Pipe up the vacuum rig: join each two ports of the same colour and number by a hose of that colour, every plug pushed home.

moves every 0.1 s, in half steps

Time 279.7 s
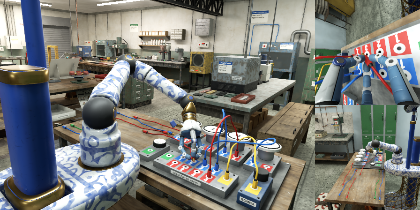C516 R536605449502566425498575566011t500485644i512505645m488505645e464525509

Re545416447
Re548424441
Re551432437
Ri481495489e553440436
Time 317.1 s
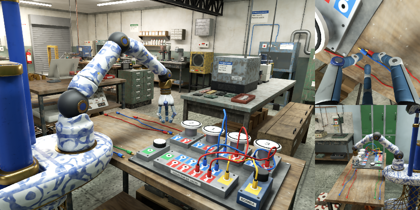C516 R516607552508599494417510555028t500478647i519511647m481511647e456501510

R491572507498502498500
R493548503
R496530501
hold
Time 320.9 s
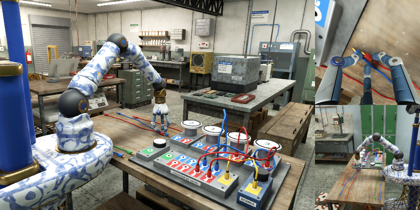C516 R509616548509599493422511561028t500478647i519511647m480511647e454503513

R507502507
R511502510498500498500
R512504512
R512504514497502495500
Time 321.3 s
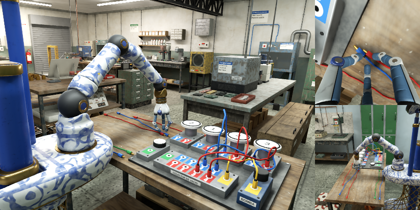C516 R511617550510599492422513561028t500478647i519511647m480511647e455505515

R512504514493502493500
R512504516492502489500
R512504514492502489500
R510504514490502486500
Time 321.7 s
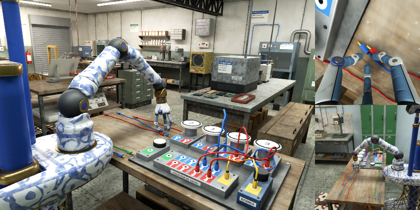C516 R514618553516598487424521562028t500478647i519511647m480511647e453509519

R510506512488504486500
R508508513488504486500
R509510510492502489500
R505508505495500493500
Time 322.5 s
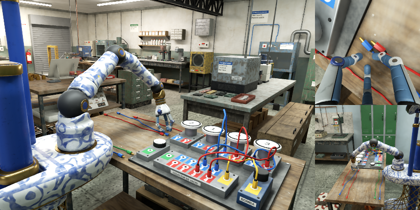C516 R517620556526594478428534561028t500478647i519510647m480511647e449516526

R512502516
R513500518i500501499
R513500518
R512500516i501502500
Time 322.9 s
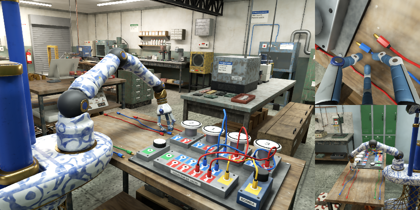C516 R520620560526594478428534561028t500478647i519510646m480511647e452519527

R512502516
R510502514
R509500510
R504496503502500500500
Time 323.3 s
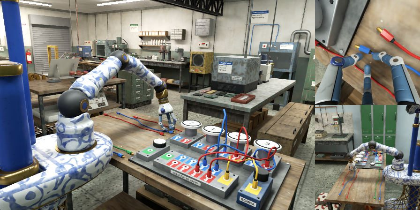C516 R522620563526594478428534561029t500478647i520511646m480511647e453522528

R497492495504502503500i499502500
R492490489507504507500
R488490484509506510500
R487490482511506510500i500499500
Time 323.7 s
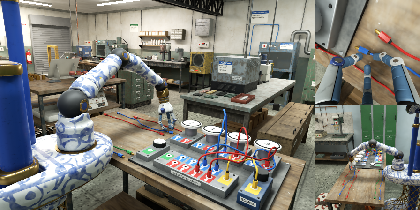C516 R520619561521596481428528564029t500478647i519513646m480511647e454518525

R485490481511506510500
R483492481509506510500e501476482
R483494479507506509500e499478484
R483494481507504507500
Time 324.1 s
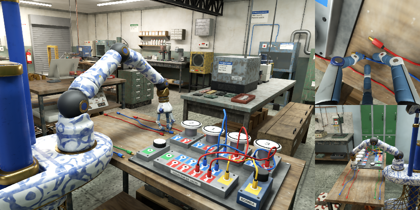C516 R516617557514598487430519569029t500478647i519511646m480511647e454512521

R483496479505504507500
R483496479505504507500
R485496481503504505500
R485496479503502505500
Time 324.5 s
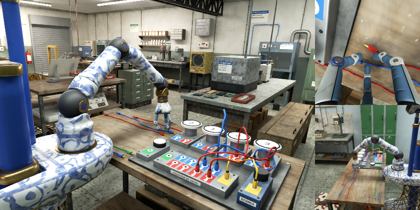C516 R513616553510599491431514571029t500478647i519511646m480511647e454508517

R483498479
R483498481502500502500
R483498483502502502500
R488498488
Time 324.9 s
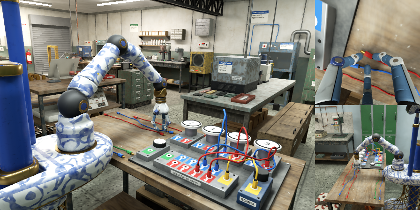C516 R509616549508599492431511572029t500478647i519511646m480511647e453504514

R493500491
hold
hold
hold
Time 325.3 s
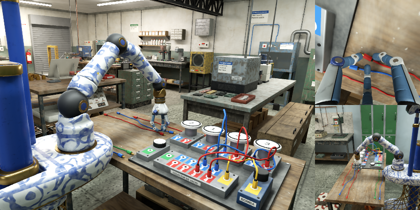C516 R508616548508599492432511572029t500478647i519511646m480511647e453503514

R504504503
R506508503
R508512503
R506516503498498500500
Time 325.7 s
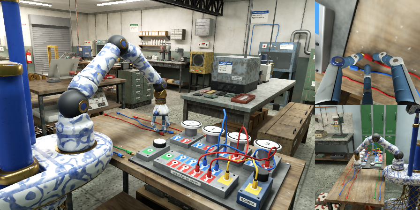C516 R509618549508599492431511572029t500478647i519511646m480511647e454504515

R504518503
R502516502500500500500
R500514500
R500512500
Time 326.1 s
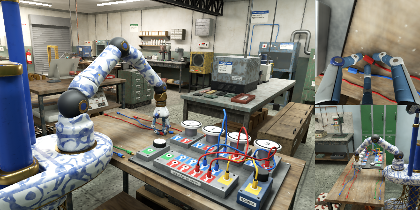C516 R510621549508599491431511572029t500478647i519511646m480511647e455507516

R500508500
R500506500
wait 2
Rt500499500i499499500m502499500
Ri497498500m504498500
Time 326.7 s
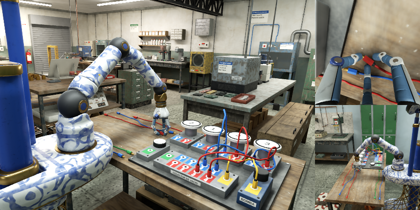C516 R510622549508599491431512572028t500477646i519511646m481511647e455507516

R498502500m504498500
Ri496498500m504498500
Ri496498500m504498500
Ri496498500m504498500
Ri496498500m505498500
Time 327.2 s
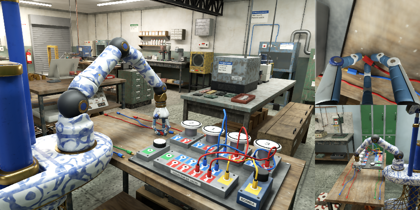C516 R510622549508599491431512572022t500477646i515509647m486508647e455507516

R500502500t500502499i497498498m504498498
Rt500503499
hold
hold
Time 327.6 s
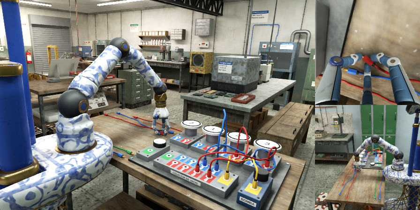C516 R510622549508599491431512572021t500477646i515508646m486508646e455507516

hold
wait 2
R500500500498500498500
R498500502487500490500
R495500503477500478500
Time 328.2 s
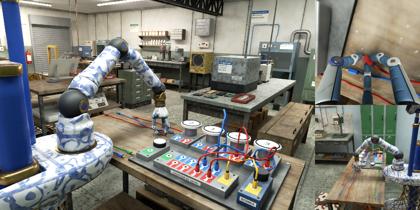C516 R510622549513598486432519571020t500478646i515508646m487507646e453508518

R493500505467500468500
R493498505460500461500i496499499e409556572
R495500507456500458500
R492500509456500458500
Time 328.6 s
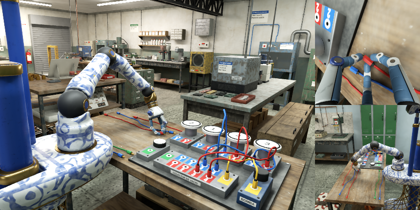C516 R509621549537584460442555560019t500479646i515508646m487507646e437518531

R495500507462500461500
R495500505469498467500
R498500502481498481500
R500500500491500492500
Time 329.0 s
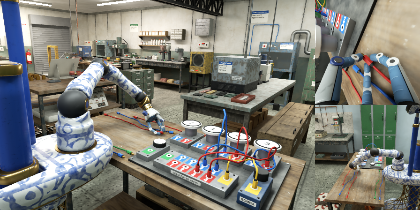C516 R509621550552567446454575548019t500479645i514507646m487507646e427532539

hold
hold
hold
hold
R500496500
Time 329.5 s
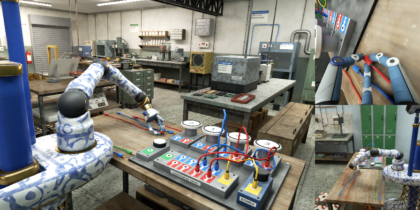C516 R509621550552566446454575548018t500479645i514507646m487507646e427533539

R500492500t500504499i493497496m508496496
R500486500t500509496i487493492m514493492
R500482500t500511495i483491490m517491490
R500476500m517493490
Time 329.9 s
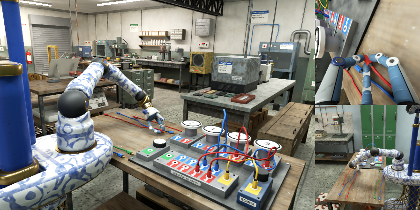C516 R509619550552566446454575548012t500484644i513505644m488504645e426531539

R500476500t500507497
R500484500i484494491
hold
hold
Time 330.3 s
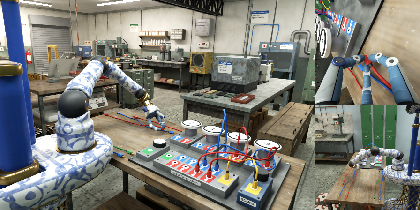C516 R509615550552566446454575548012t500484644i512505644m488504645e426529538

Ri484495491
R500498500t500509496i480493489m520493488
R502490500t500513493i475490484m525490483
R503478507t500514493i475489483m526490482
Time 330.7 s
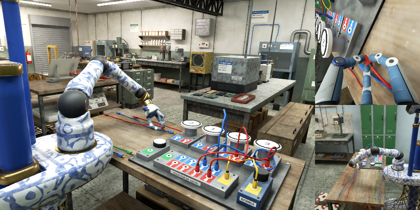C516 R509614550552566446454575548010t500485643i512505644m489504644e426529538

R503462521
R504448535502502500500t500513493i475490483
R508430548507508505500
R518414550514518510500
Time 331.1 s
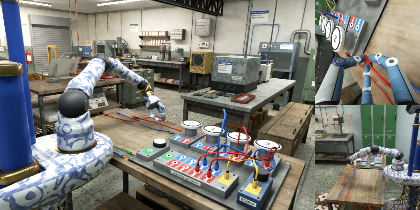C516 R510601559548569446454572552010t500485643i511505644m489504644e429526536

R536408528524526512500m527490481
R551414496531532509500
R559428463535534508500
R558448441537534506500e538438452
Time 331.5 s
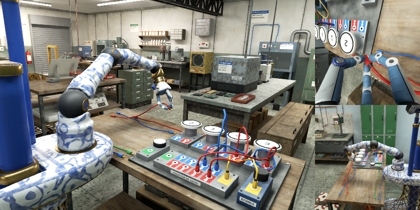C516 R520586556531583455465555576010t500486643i512505644m489504644e443518530

R554464430540532504500i474490482m527490481
R551476425542530503500
R547482425546530503500
R545486426548528504500i474491482m527491481
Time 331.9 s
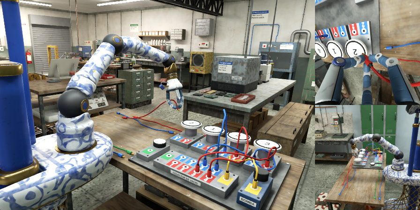C516 R530581541521595478483526595010t500486643i511505644m489504644e448503517

R542492428548526504500
R543496426548526504500
R543498426550524506500t500512494
R541500426549522508500
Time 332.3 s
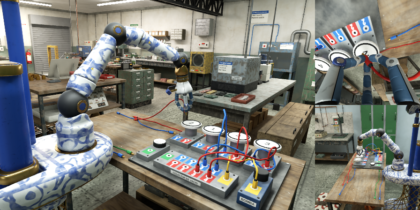C516 R539581526516598509501491600010t500486643i511506644m489505644e455493500

R541502424549522508500t500511494m528490480
R543506424548524506500i473491482e542490432
R546512418548526506500
R548518417546524505500
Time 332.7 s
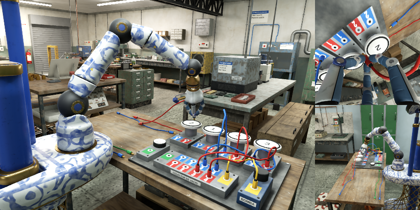C516 R548583511516591539519458589010t500486643i511506644m489505644e463490485

R553526409542524501500
R555536412539524498500
R556556420527518498500m528491480
R553570434514510498500
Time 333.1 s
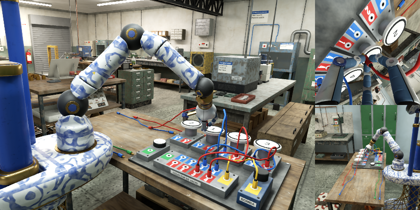C516 R560592493523579556531439573010t500486643i511506644m489505644e476496472

R539576462
R522568487t500510494i473491481e541546499
R512550502m529491479
R505532505
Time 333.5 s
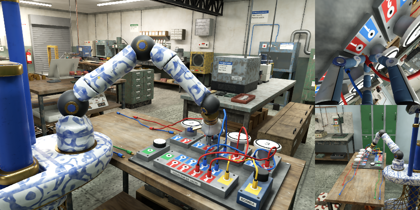C516 R564604491524579557531438572010t500486643i511506644m489505644e486506470

R502514502t500510495
Ri472491481
hold
hold
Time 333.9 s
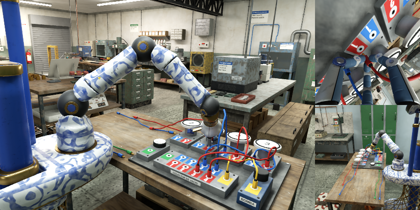C516 R565606491524579557531438572010t500486643i511506644m489505644e487507470

R496500501498500502500
R493504503
R495506503495500503500
R496508501495500503500t500509496
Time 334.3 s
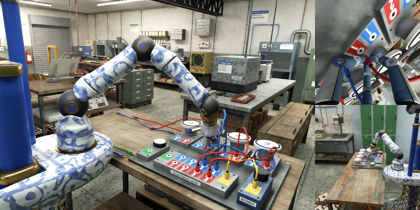C516 R564607491523580555532441574010t500486643i511506644m489505644e486506471

R498510502
R498512502498500502500
R500512500t500509495
R500510500m530491478
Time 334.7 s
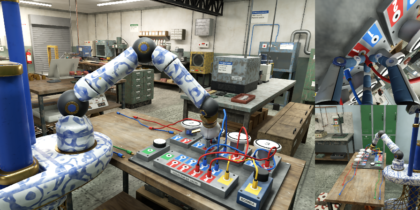C516 R563609491522581554533442575010t500486643i511506644m489505644e487507471

R500508500i471491480
R498506500
Rm529491479
R500502500t500508496i472492481
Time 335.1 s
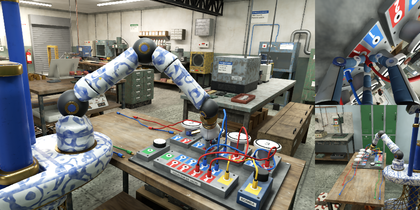C516 R563610491522581554532442575010t500486643i511506644m490505644e487508471

hold
Ri471492480
Rt500512494i467489475m533488473
R500508502493500503500t500519488i461484464m539484462
R500512502487500506500t500520487i461483462m540483460
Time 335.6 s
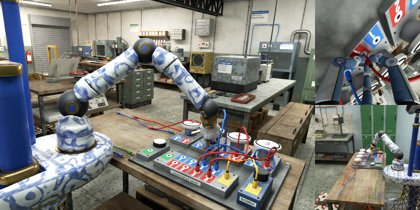C516 R563610491522582553533443575009t500487643i511506644m490505644e487508472

R500514502483500507500i460483462
R500518502483500507500
R500518502483500507500t500518489m539483462
R500520502485500508500i460483461m538483463
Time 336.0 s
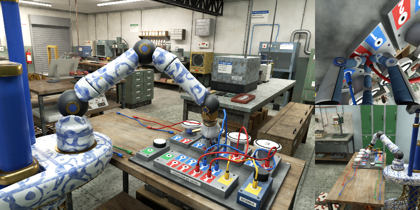C516 R563612492518589543535454581008t500488642i511506644m491506643e487509478

R500524500489500506500i460483462m537483464
R500528498t500522484i464479466m534479467
hold
hold
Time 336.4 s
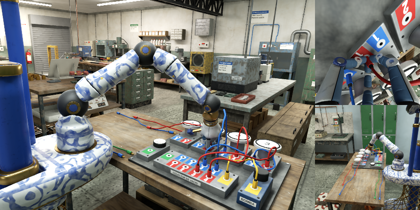C516 R563613491516591539536458583007t500489641i511507644m491506643e488511479

R498518500
hold
Rt500516489i471483476m528483477
R498512498t500506497i489493494m511493494
R496504497t500499500i500500501m501500500
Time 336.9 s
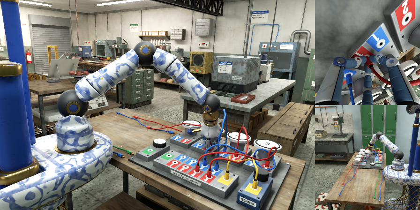C516 R563613491516591539536458583008t500489641i511507644m490507643e487511479

R498500498t500499500i501500500m499500500
R498494498498500500500t500498500
R498490498496500499500t500499500i500499499m501499499
R498484498494500501500i499499499
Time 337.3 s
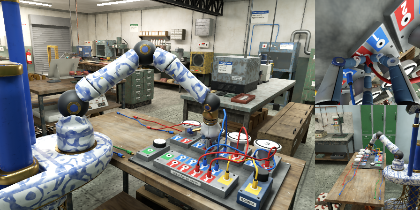C516 R563612491516591538536459584013t500487641i514508645m488508644e487510480

R498480498487500506500t500501500
R499476496480500509500t500499500i500500499m501500499
R497470493472500512500t500492503i508505500m492504500
R494464489467500513500t500489504i510506500m489506501
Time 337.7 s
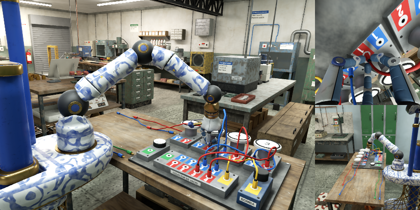C516 R563608490510596525538473588016t500485642i515509645m487509644e485510485

R482446485467500513500t500489504i509505501m489505502
R470428487472496512500t500493503i505503502m494503502e468482535
R449420512481482507500t500496501
R436426546489468504500t500498501
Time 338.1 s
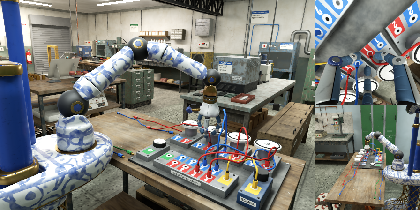C516 R556594488503600506535493594039t500474646i524514646m476514646e478506492

R430438568493458503500t500498500
R433452576495454503500
R436466583496450501500
R440478583496450501500t500503500i497498500m502499500
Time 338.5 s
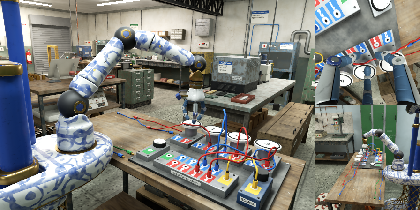C516 R542583503501600502503497600040t500472646i525514647m476514646e464496495

R446490584494450501500t500504500i495497500m504498500e459488526
R452500585494448499500t500504500e467496529
R455510588494448499500t500501500i498499499m501499500e473502528
R459518587494450499500t500508497i489494495m510494496e479508529
